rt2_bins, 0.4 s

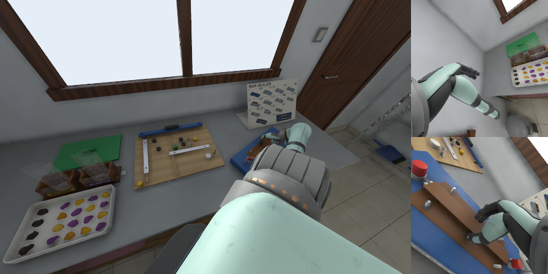R 94 -695 866, 2 0 -100, 98 -18 2, 36, tips 13 15 104, 20 63 105, 6 64 105. L 386 327 1344, 0 0 -100, -100 0 0, 81, tips 13 10 103, 18 -89 104, 3 -90 105. Base. Head -52 44. Camera 69 -66 1450, 41 -57 -72, -79 -62 4

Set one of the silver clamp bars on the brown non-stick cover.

0 149 145 147 128 128 122 142 128 128 128 128 128 128 128 128 128 128 128 128 128 128 128 0 128 128 128 128 128 128 128 128 128 128 128 128 128 128
